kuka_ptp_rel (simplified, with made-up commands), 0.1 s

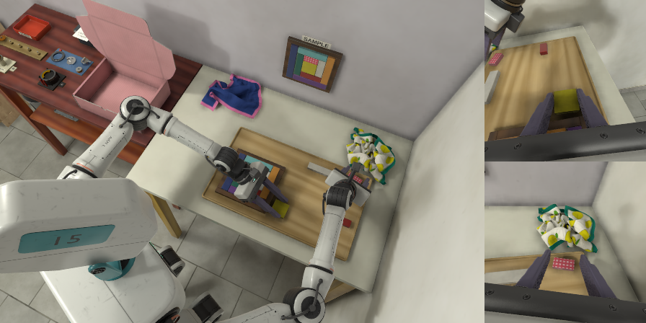R joints 77 26 -71 56 -126 49 27, 797 -206 59, 74 11 -66, 14 -99 0, 62. L joints 93 23 -106 93 -87 26 -1, 532 -104 33, 26 -71 -65, -94 -35 0, 50. Torso joints 245. Base. Camera 162 -316 1131, 32 34 -89, 74 -68 0

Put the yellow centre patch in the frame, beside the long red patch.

R: PTP_REL {A1 0.00, A2 0.05, A3 0.00, A4 0.09, A5 -0.03, A6 0.03, A7 0.05}
L: PTP_REL {A1 0.76, A2 0.21, A3 0.51, A4 0.36, A5 0.59, A6 0.76, A7 0.05}
L: GRIP(44.1)
